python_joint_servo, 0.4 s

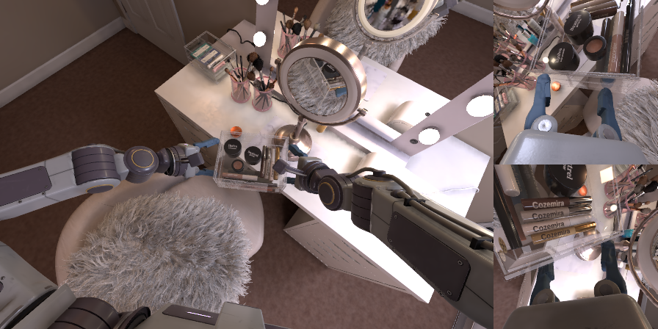R joints 155 -5 12 125 -15 8 94, 417 -70 932, 52 40 -76, 81 6 58, 72. L joints 127 63 47 128 20 0 53, 402 131 933, 47 -66 -59, -81 -5 -58, 72. Torso joints 475. Base. Camera 215 10 1412, 36 6 -93, 17 -98 0
right.servo_j([2.697, -0.081, 0.201, 2.174, -0.270, 0.141, 1.648])
right.gripper.move(0.072)
left.servo_j([2.223, 1.104, 0.819, 2.240, 0.346, 0.004, 0.918])
left.gripper.move(0.072)
torso.move(0.475)
base.move(0.000, 0.000, 0.000)

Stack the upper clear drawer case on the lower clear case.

right.servo_j([2.695, -0.083, 0.212, 2.168, -0.279, 0.142, 1.646])
left.servo_j([2.216, 1.086, 0.826, 2.237, 0.333, 0.004, 0.926])
base.move(0.006, 0.011, -0.011)
